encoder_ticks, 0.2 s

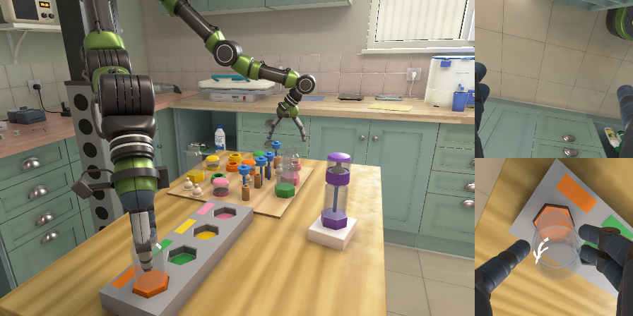R joints 50 33 59 -5 -55 -171, 492 -723 968, -2 2 -100, -54 84 3, 48, tips 0 -33 145, 12 33 146, -12 33 147. L joints 0 39 36 0 -116 0, 601 220 895, 0 0 -100, -100 0 0, 126, tips 0 75 145, 12 -74 147, -12 -74 147. Torso joints 765. Base. Camera 748 -1087 1262, -26 91 -33, 96 26 -2
2618,2429,2724,1986,1426,100,48,0,-33,145,12,33,146,-12,33,147,2048,2496,2461,2048,732,2048,126,0,75,145,12,-74,147,-12,-74,147,765,0,0,2048

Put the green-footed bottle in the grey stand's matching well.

2614,2428,2782,1987,1369,99,55,0,-36,145,12,36,146,-12,36,147,2048,2496,2461,2048,732,2048,126,0,75,145,12,-74,147,-12,-74,147,765,0,0,2048
